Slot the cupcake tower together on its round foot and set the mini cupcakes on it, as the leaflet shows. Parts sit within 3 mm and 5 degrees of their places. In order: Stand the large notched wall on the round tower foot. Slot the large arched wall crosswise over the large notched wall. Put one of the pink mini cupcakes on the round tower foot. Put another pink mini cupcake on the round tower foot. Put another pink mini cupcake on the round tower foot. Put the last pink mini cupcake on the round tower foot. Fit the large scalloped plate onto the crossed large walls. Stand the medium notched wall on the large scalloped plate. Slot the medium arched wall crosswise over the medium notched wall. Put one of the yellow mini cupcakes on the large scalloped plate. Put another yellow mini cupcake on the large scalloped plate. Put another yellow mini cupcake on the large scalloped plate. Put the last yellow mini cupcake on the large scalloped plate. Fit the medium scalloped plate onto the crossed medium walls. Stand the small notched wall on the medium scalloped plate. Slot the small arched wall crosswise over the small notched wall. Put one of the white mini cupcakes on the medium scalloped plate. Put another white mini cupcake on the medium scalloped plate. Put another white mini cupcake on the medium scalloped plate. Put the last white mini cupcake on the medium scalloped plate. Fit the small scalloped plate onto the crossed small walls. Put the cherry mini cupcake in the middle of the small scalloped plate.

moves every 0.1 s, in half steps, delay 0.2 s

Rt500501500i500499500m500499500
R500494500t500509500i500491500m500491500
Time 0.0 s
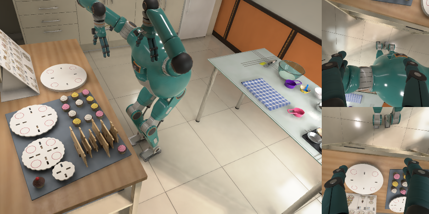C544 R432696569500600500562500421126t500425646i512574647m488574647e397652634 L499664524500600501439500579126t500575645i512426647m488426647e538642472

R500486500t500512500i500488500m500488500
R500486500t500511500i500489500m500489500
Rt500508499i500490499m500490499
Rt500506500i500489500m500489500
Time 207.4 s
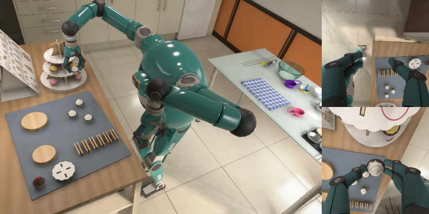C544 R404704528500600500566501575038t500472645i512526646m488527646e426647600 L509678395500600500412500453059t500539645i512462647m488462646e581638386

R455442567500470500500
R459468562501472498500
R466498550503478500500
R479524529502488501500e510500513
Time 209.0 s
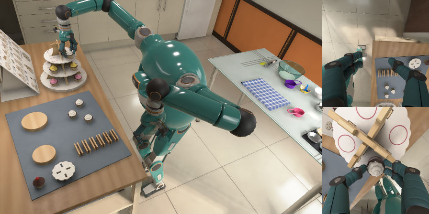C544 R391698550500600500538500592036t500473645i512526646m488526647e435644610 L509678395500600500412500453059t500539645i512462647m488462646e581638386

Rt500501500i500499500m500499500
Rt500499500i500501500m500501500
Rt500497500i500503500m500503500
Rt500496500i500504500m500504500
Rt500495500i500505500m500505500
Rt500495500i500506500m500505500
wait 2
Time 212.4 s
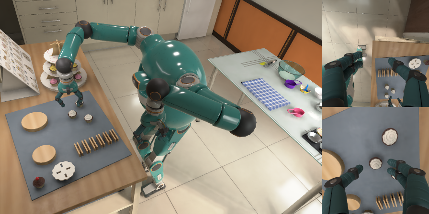C544 R410727476500600500595500532056t500463645i512536646m488536647e414659552 L509678395500600500412500453059t500539645i512462647m488462646e581638386

hold
hold
hold
R499518502e499502502
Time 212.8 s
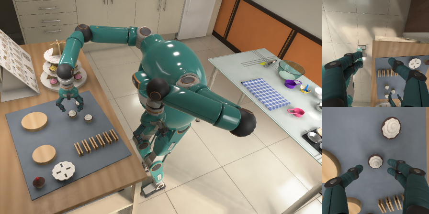C544 R411731473500600500596500529056t500463645i512536646m488536647e414663547 L509678395500600500412500453059t500539645i512462647m488462646e581638386

R497534503e499510502
R497538503
R499532502
R500522500
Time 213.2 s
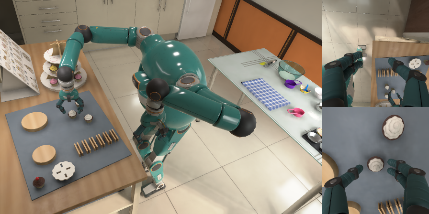C544 R410736474500600500596500530056t500463645i512536646m488536647e414664548 L509678395500600500412500453059t500539645i512462647m488462646e581638386

hold
R500500500
Rt500504500i500496500m500496500
Rt500512500i500488500m500488500
Rm500488500
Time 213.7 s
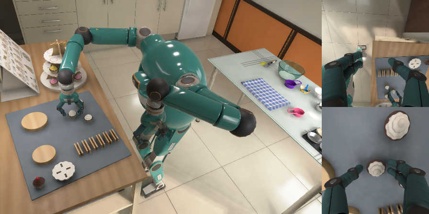C544 R410739474500600500596500530056t500463645i512536646m488536647e414666547 L509678395500600500412500453059t500539645i512462647m488462646e581638386

Rt500501500i500499500m500499500
Rt500501500i500500499m500499500
Rt500503499i500498499m500497499
Ri500497500
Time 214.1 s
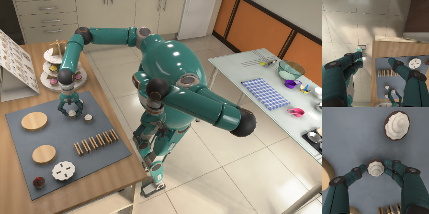C544 R410739474500600500596500530039t500471645i512527647m488528647e414666547 L509678395500600500412500453059t500539645i512462647m488462646e581638386

hold
Rt500503500
hold
hold
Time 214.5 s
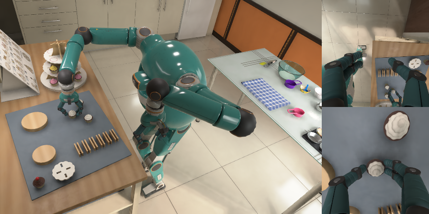C544 R410739474500600500596500530039t500471645i512527646m488528647e414666547 L509678395500600500412500453059t500539645i512462647m488462646e581638386

R500476500
R499450504
R494428523499502502500
R487422544500504500500
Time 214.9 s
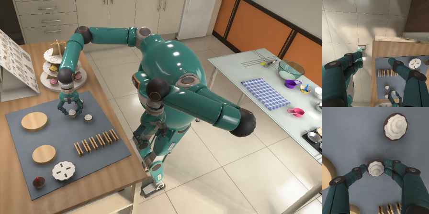C544 R410736474500600500596500530038t500472645i512526647m488527647e414665548 L509678395500600500412500453059t500539645i512462647m488462646e581638386

R479426566500506500500
R476436579501506498500
R474440585501506498500
R472440584500506500500
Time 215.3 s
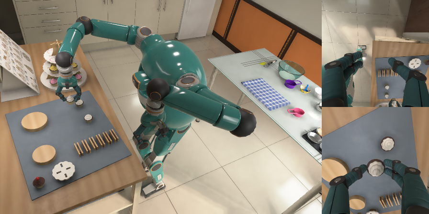C544 R407720485499600500596501526037t500472645i512526647m488527646e414656557 L509678395500600500412500453059t500539645i512462647m488462646e581638386

R474440585500508500500i500498500
R475440583501508498500
R472440584501506498500
R472440584500506500500e529468565
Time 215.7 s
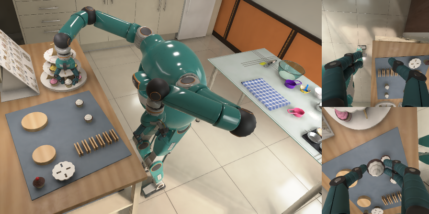C544 R401707503499600500598501521037t500472645i512526647m488527646e416650575 L509678395500600500412500453059t500539645i512462647m488462646e581638386

R474440585500508500500
R474440585500508500500
R474442582501506498500
R474438582501506498500
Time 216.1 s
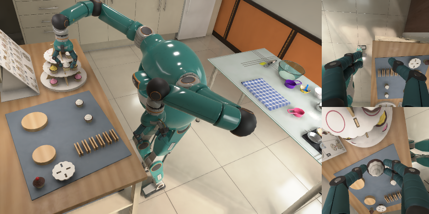C544 R396694521500600499599500516037t500472645i512526647m488527646e422643590 L509678395500600500412500453059t500539645i512462647m488462646e581637386

R472438584502506501500
R474442585502508501500
R474440585500508500500
R474440585500506500500
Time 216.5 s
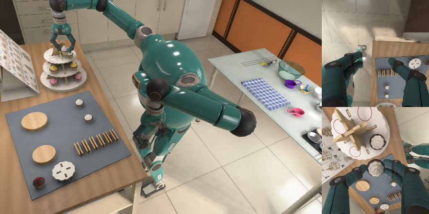C544 R390681539500600500599500512037t500472645i512526647m488527646e429640600 L509678395500600500412500453059t500539645i512462647m488462646e581638386

R473446586503506500500
R474456585503508500500
R477490575500508500500
R481528560
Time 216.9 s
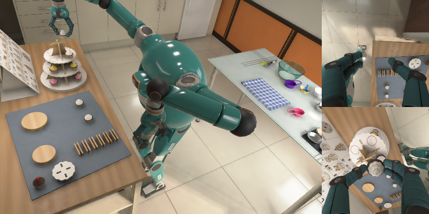C544 R384669558500600500600500507037t500472645i512526647m488527646e434638606 L509678395500600500412500453059t500539645i512462647m488462646e581638386

R488558537502502501500
R494572516
R497578503
R500576500
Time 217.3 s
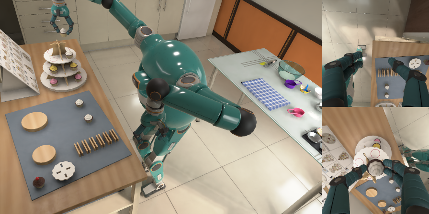C544 R381676568500600500600500503037t500472645i512526647m488527646e438640611 L509678395500600500412500453059t500539645i512462647m488462646e581638386

R500568500
R500554500
R500532500
hold
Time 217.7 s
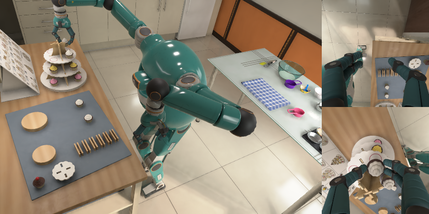C544 R381691569500600500600500503037t500472645i512526647m488527646e439643615 L509678395500600500412500453059t500539645i512462647m488462646e581638386

hold
hold
R500508500
R499514502
R499516502
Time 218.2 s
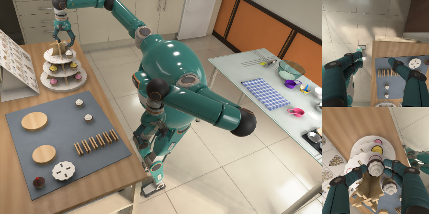C544 R381694569500600500600500503037t500472645i512526647m488527646e440643615 L509678395500600500412500453059t500539645i512462647m488462646e581638386

R500514500
R500510500
hold
Rt500502500i500498499
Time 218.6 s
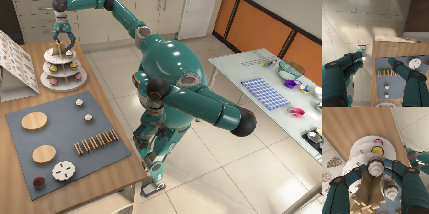C544 R381697569500600500600500503037t500472645i512526647m488527646e440644615 L509678395500600500412500453059t500539645i512462647m488462646e581638386

Rm500498500
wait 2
R500498503
Rt500501500i500499500m500499500
Rt500499500i500501500m500501500
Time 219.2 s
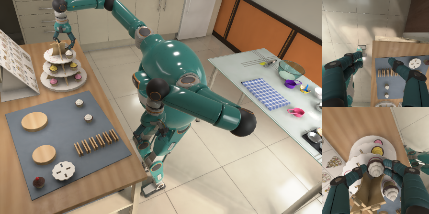C544 R380698569500600500600500503036t500473646i512525646m488526646e440644615 L509678395500600500412500453059t500539645i512462647m488462646e581638386

Rt500498500i500503500m500503500
Rt500496500i500504500m500504500
Rt500495500i500505500m500505500
Rt500494500i500506500m500505500
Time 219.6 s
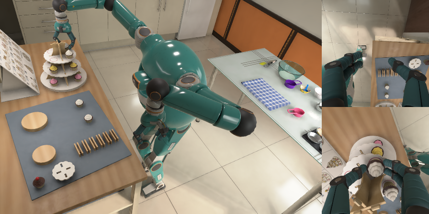C544 R380697569500600500600500503038t500471646i512526646m488527647e440644616 L509678395500600500412500453059t500539645i512462647m488462646e581638386

Rt500496500i500505500
hold
hold
Rm500501500
